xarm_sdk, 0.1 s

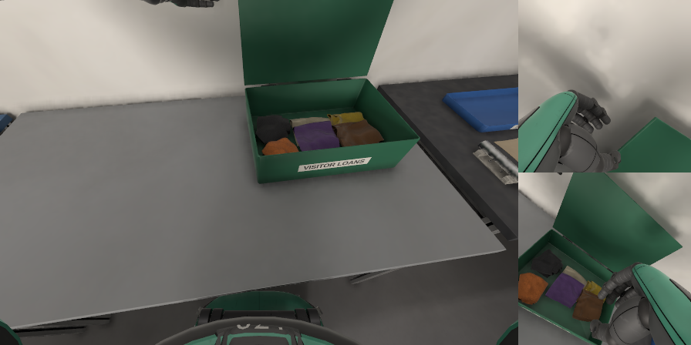R 502 -216 425, -15 -2 -99, 98 14 -15, 31, tips 15 24 124, 21 70 126, 4 70 125, -13 71 122, -28 73 109. L 769 92 360, 39 -88 -26, -91 -42 6, 40, tips 15 -19 124, 21 -74 126, 4 -75 126, -13 -75 122, -27 -77 110. Base. Head 0 46. Camera 140 0 472, 59 0 -81, 0 -100 0
right.set_servo_cartesian([502.0, -216.0, 424.7, -171.4, -0.3, 97.8])
right.set_gripper_position(275)
right.move_thumb(15.0, 23.8, 124.0)
right.move_index(20.8, 69.8, 125.6)
right.move_middle(4.0, 69.9, 125.0)
right.move_ring(-12.6, 70.8, 121.5)
right.move_little(-27.8, 72.6, 108.7)
left.set_servo_cartesian([769.1, 92.4, 360.0, 167.5, -74.5, -53.2])
left.set_gripper_position(358)
left.move_thumb(15.0, -19.0, 124.4)
left.move_index(21.3, -74.2, 125.7)
left.move_middle(4.1, -74.7, 125.6)
left.move_ring(-12.6, -75.2, 121.8)
left.move_little(-27.2, -77.0, 109.6)
base.move(0.0, 0.0, 0.0)
head.move(0.0, 45.7)

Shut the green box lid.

right.set_servo_cartesian([501.9, -215.8, 424.8, -171.4, -0.3, 97.8])
right.set_gripper_position(278)
right.move_thumb(15.1, 23.5, 124.1)
right.move_index(20.8, 69.6, 125.6)
right.move_middle(4.0, 69.6, 125.0)
right.move_ring(-12.6, 71.2, 121.6)
right.move_little(-27.8, 72.4, 108.7)
left.set_servo_cartesian([771.4, 87.4, 360.4, 166.0, -74.2, -51.7])
left.set_gripper_position(338)
left.move_thumb(15.0, -21.0, 124.4)
left.move_index(21.3, -72.2, 125.7)
left.move_middle(4.1, -73.7, 125.6)
left.move_ring(-12.6, -73.2, 121.8)
left.move_little(-27.2, -75.0, 109.6)
base.move(0.0, 0.1, 0.0)
head.move(0.0, 45.6)
